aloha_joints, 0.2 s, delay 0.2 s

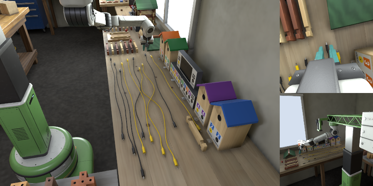R joints -78 68 86 59 -45 -74 -74, 750 508 63, 2 42 -91, 100 -4 0, 22. Torso joints 527. Base. Camera 422 -940 712, 15 79 -60, 98 -19 0
[-1.368, 1.189, 1.502, 1.022, -0.784, -1.287, -1.291, 0.23, 0.527, 0.000, 0.000, 0.000]

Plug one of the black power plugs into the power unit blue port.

[-1.349, 1.149, 1.503, 0.977, -0.754, -1.245, -1.292, 0.18, 0.527, 0.000, 0.000, 0.000]
